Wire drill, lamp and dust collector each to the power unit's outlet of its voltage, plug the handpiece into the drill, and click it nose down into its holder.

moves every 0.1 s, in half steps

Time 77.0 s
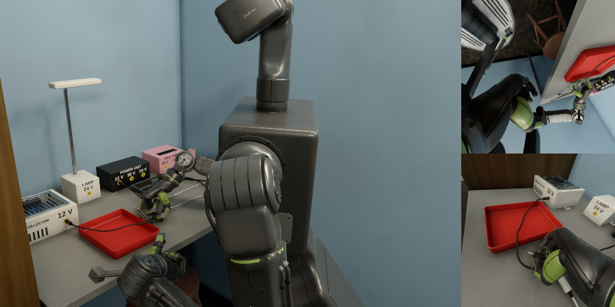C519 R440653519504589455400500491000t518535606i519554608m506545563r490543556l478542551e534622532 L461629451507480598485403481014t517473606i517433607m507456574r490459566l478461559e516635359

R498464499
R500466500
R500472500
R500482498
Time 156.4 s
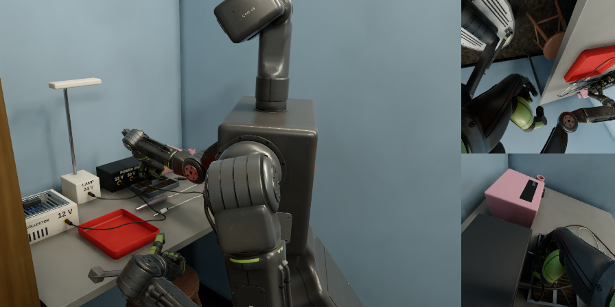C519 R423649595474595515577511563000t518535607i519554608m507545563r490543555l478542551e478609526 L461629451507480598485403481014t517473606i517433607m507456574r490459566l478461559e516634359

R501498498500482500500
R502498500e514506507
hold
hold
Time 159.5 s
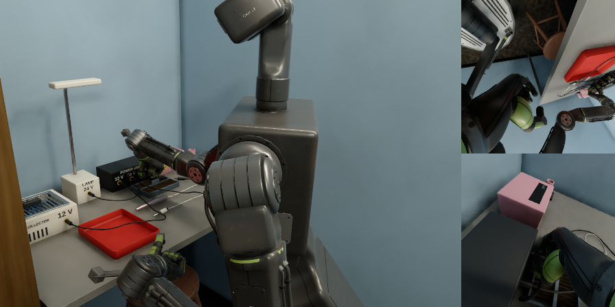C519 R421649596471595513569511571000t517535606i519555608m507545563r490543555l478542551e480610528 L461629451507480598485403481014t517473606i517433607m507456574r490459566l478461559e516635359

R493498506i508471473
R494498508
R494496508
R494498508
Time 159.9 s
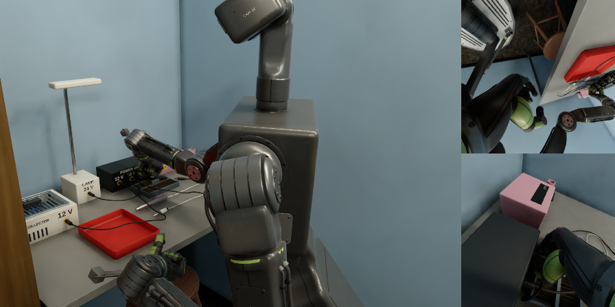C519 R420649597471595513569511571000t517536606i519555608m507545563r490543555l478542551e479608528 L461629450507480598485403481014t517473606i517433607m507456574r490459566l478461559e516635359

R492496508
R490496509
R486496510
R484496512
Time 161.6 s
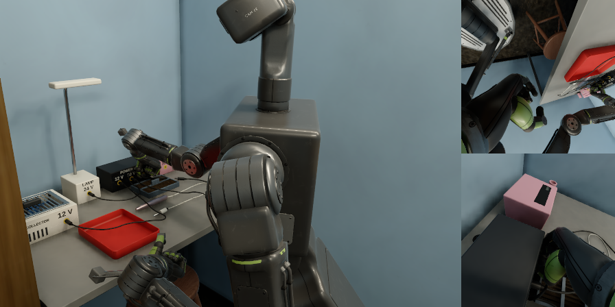C519 R418649598471595514570511571000t511539604i518557608m507545563r490543555l478542551e475604529 L462629450507480598485403481014t517473606i517433607m507456574r490459566l478461559e516635359

R500496500
R503496497
hold
R501496498
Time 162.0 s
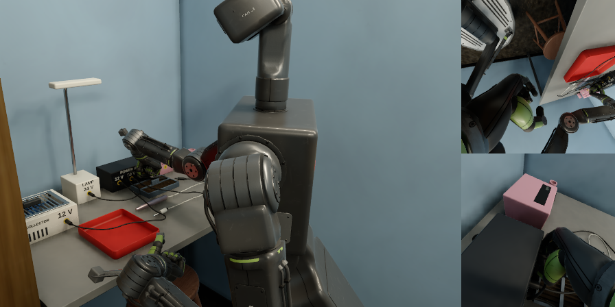C519 R418650598471595514569511571000t512538604i519557608m507545563r490543555l478542551e477607528 L461629451507480598485403481014t517473606i517433607m507456574r490459566l478461559e516635359

hold
hold
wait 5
Rt505516490i504482489
Rt500500499i500499500
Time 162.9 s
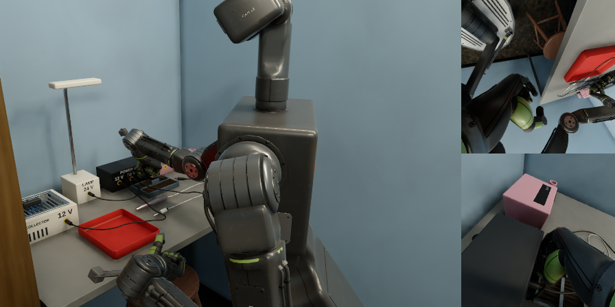C519 R418649598471595513569511571000t512538605i519556608m507545563r490543555l478542551e477607528 L461629451507480598485403481014t517473606i517433607m507456574r490459566l478461559e516635359

Rt500498500i500502500
Rt501496500i500504500
Rt502491500i499509499m500499503r500499502l500499501
Rt504490501i499509499m500499507r500498506l501497503
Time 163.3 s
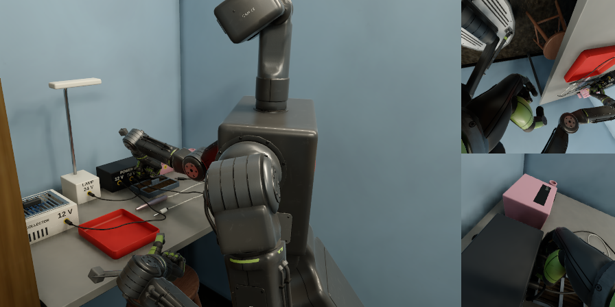C519 R418649598471595513569511571003t512534605i518560608m507545563r490543555l478542551e477607528 L461629451507480598485403481014t517473606i517433607m507456574r490459566l478461559e516635359

Rt504493501i499505499m500498507r500499504l500499504
Rt503499501i500501500m500499507r500497504l500499503
R503496497m500500505r500499505l500499505
R507496494
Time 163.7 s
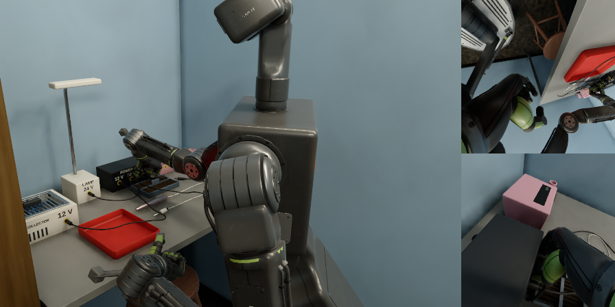C519 R419649598471595513569511571013t517527606i518567608m507543572r490540562l478539556e477607528 L461629451507480598485403481014t517473606i517433607m507456574r490459566l478461559e516635359

R510496491l501500504
R515496486r500500502l501500502
R521496483
R521496483
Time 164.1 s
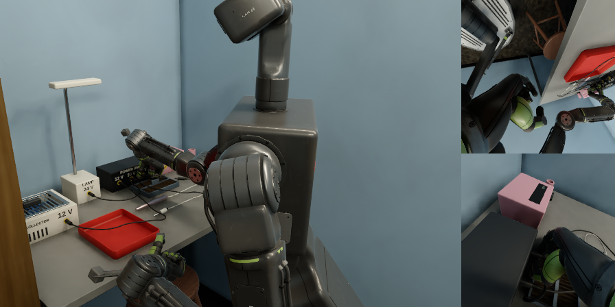C519 R421649596471595514569511571012t517528606i518566608m507544574r490540566l479539560e481611527 L461629451507480598485403481014t517473606i517433607m507456574r490459566l478461559e516635359

R517496486
R512498489
R508498492
hold
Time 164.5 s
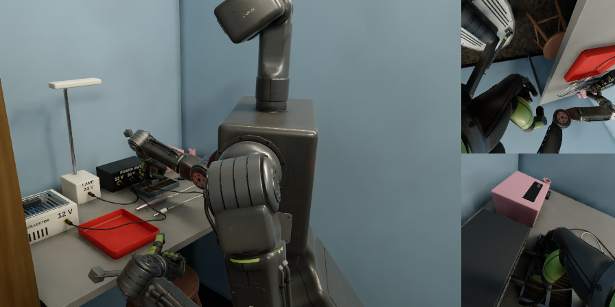C519 R424649594471595514569511572012t517528606i518566608m507544574r490540566l479539560e483613526 L461629451507480598485403481014t517473606i517433607m507456574r490459566l478461559e516635359

hold
hold
Rt500505500i500495500
hold
Ri500495500
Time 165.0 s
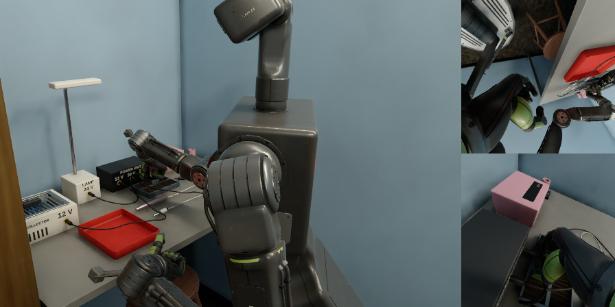C519 R424649594471595513569511571007t517531606i518563608m507544574r490540566l479539560e483614526 L461629451507480598485403481014t517473606i517433607m507456574r490459566l478461559e516635359

Ri501495500
Ri501495500
Rt501501500i501495500
Rt500503500i500495500
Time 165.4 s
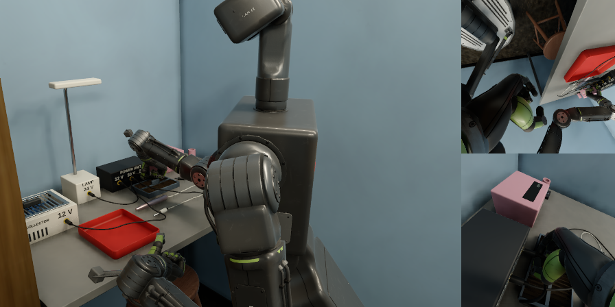C519 R424649594471595513569511571003t517533606i519558608m507544574r490540566l479539560e483614526 L461629451507480598485403481014t517473606i517433607m507456574r490459566l478461559e516635359

Rt500504500i500495500
Ri500495500
Rt500501500i500500499
Rt502511493i503488492m500500499r500500499l500501499
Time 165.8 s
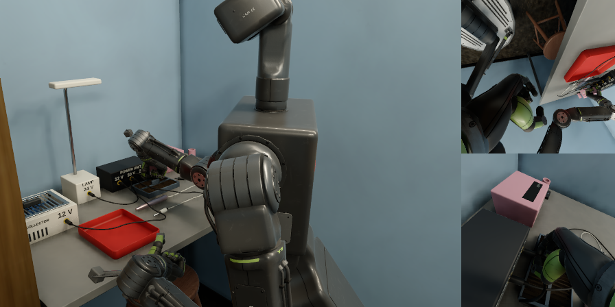C519 R424649594471595513569511571000t517535607i519554609m507544574r490540566l479539560e483614526 L461629451507480598485403481014t517473606i517433607m507456574r490459566l478461559e516635359

Rt503523484i505478482m500500497r500500497l500500497
Rt505530476i507473475
Ri507474476m500500497r500500497l501500497
Rm500500497r500500497l501501497
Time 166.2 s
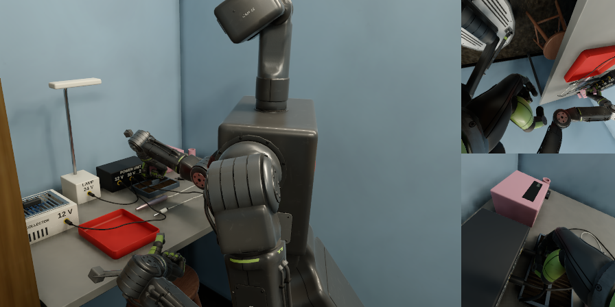C519 R424649594471595513569511571000t517538605i519552607m507544571r490540563l479539557e483614526 L461629451507480598485403481014t517473606i517433607m507456574r490459566l478461559e516635359

Ri507473476m500500497
Rm500500497r500500497l500500498
Rt505529476m500500497l500500498
Ri507472475m500500497r500501497l500500498
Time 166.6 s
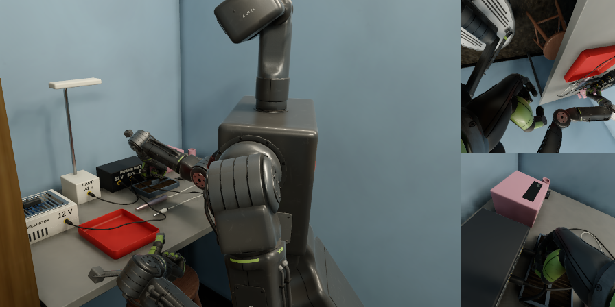C519 R424649593471595514569511571000t517539605i519552607m507544567r490540559l479540554e483614526 L461629451507480598485403481014t517473606i517433607m507456574r490459566l478461559e516635359

hold
Ri507472474m500501497l500501499
R500496498t506529475r500501498l500501499
hold
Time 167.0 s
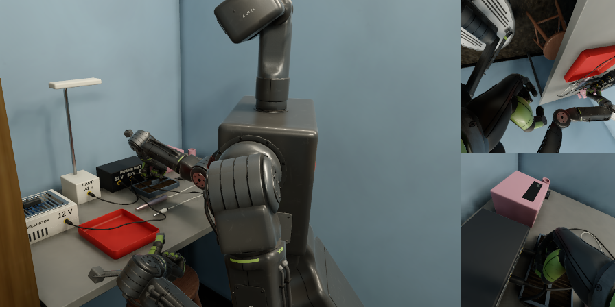C519 R424649593471595514569511571000t517539606i519553607m507545563r490541557l479541552e483614526 L461629451507480598485403481014t517473606i517433607m507456574r490459566l478461559e516635359

hold
R498498500r499502499l500501499
R494498501
R493496504
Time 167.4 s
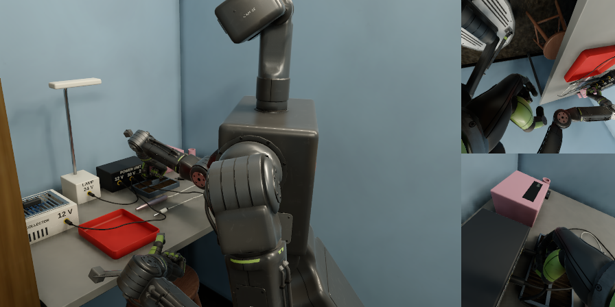C519 R424649594471595513569511571000t516540605i519553607m507545563r490543556l478542551e483613526 L461629451507480598485403481014t517473606i517433607m507456574r490459566l478461559e516635359

R491496504
R491498506
R489498507
R487496507
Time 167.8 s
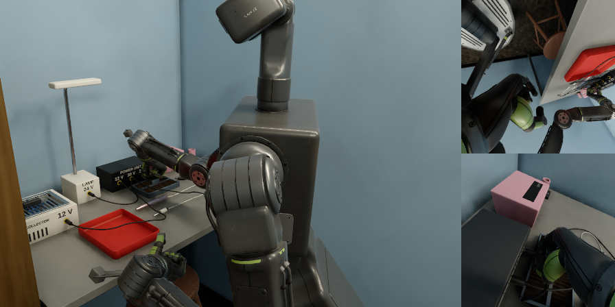C519 R424649594471595513570511571000t516540605i519554607m507545563r490543556l478542551e482612527 L462629450508480598485403481014t517473606i517433607m507456574r490459566l478461559e516635359

R484496510
R482496512
R482496512
R482496512
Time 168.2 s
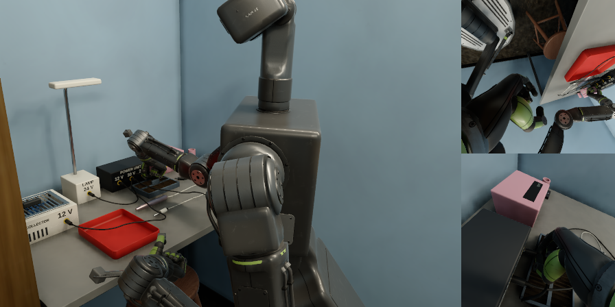C519 R424649594472595513570511571000t515541605i519554607m507545563r490543556l478542551e481612527 L462629450508480598485403481014t517473606i517433607m507456574r490459566l478461559e516635359

hold
hold
R480496513
R477494514
R475494514
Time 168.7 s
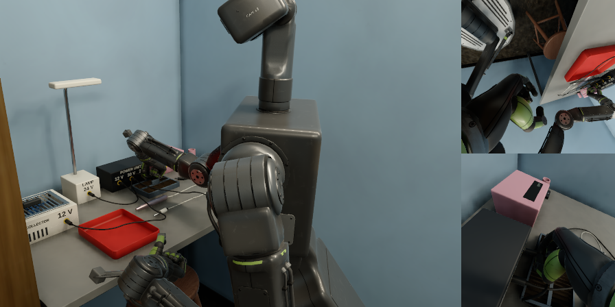C519 R423649594472595513570511571000t515542605i519555607m507545563r490543556l478542551e481611527 L462629450508480598485403481014t517473606i517433607m507456574r490459566l478461559e516635359

R475494514502498501500
hold
hold
hold
R488494509
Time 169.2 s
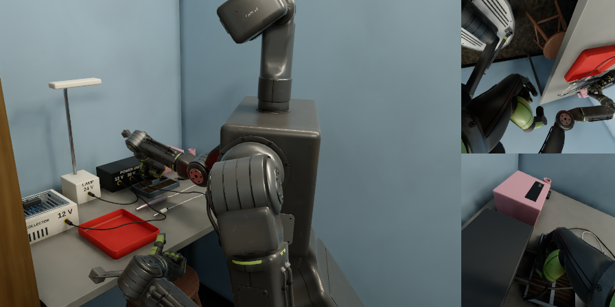C519 R422650594472595514570510570000t515542605i519555607m507545563r490543556l478542551e480611527 L462629450507480598485403481014t517473606i517433607m507456574r490459566l478461559e516635359

R493496504
R498496500
R503498495
hold
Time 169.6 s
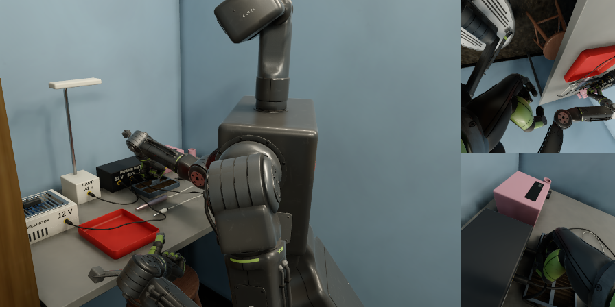C519 R422650594471595514570511571000t516542605i519555607m507545563r490543556l478542551e482613526 L461629451507480598485403481014t517473606i517433607m507456574r490459566l478461559e516635359

hold
Rt507526477
hold
hold
hold
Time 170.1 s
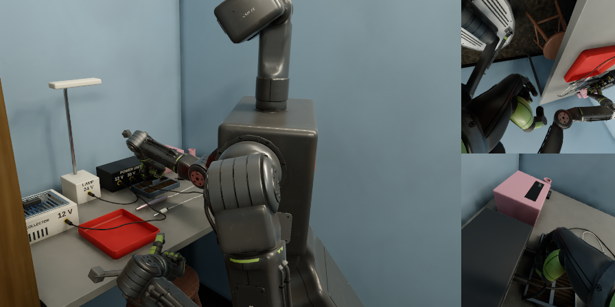C519 R423650594471595514570511571000t517541605i519555607m507545563r490543556l478542551e482613526 L461629451507480598485403481014t517473606i517433607m507456574r490459566l478461559e516635359

Rt506524480i507472477m500500501r500500501l500500501
Rt503512493i503484490m499499505r500499502l500500503
Rt502496501i500502499m499501507r500498505l501498506
Rt501490501i499509500m499499509r500498509l501498507
